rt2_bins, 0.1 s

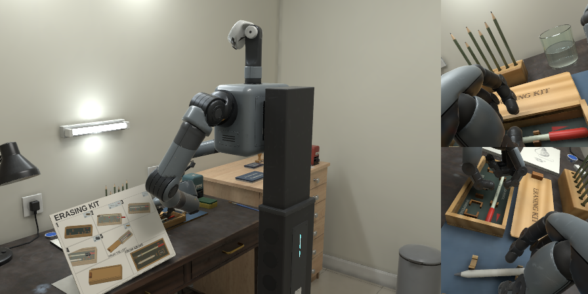R 531 -70 51, -33 -8 -94, 18 97 -14, 13, tips 16 26 124, 25 67 125, 6 44 75, -13 40 67. L 475 86 47, 36 -14 -92, -88 -37 -28, 6, tips 17 -31 108, 25 -63 109, 6 -43 75, -13 -40 67. Base. Camera -901 1300 696, 64 -75 -19, -76 -65 0

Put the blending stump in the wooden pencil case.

0 127 128 125 128 128 128 221 128 128 128 128 128 128 128 128 128 128 128 128 129 130 139 134 133 121 217 128 131 129 129 125 128 128 128 128 128 128 128 128 128 128
